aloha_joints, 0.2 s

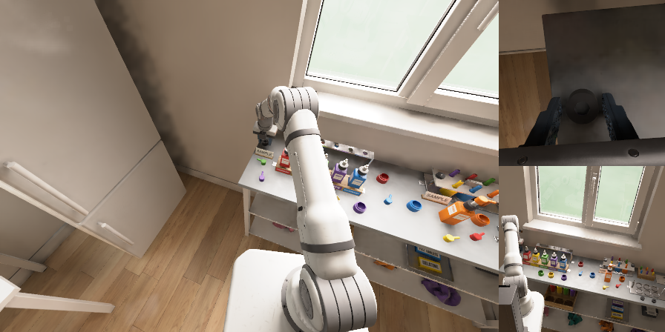R joints -15 61 71 -8 40 35, 742 165 16, 16 -5 -99, -25 -97 0, 44. Torso joints 526. Base. Camera -1 159 750, 61 7 -79, 12 -99 0
[-0.265, 1.067, 1.236, -0.136, 0.697, 0.615, 0.40, 0.526, 0.000, 0.000, 0.000]

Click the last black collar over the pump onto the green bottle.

[-0.265, 1.065, 1.238, -0.135, 0.697, 0.615, 0.04, 0.526, 0.000, 0.000, 0.000]
